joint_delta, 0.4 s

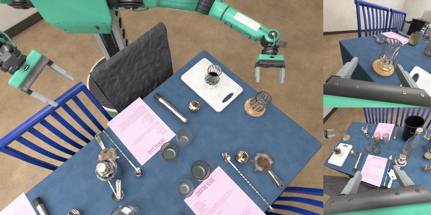R joints 140 14 -124 95 -25 32 -22, 576 111 433, 23 66 -71, 94 -33 0, 82. L joints -41 54 57 62 -44 57 -84, 328 891 101, 96 -2 -27, -2 -100 1, 98. Torso joints 552. Camera 848 462 974, -39 -8 -92, -6 100 -6

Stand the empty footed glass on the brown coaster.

R501501500501500500500500 L507529510446506532494500
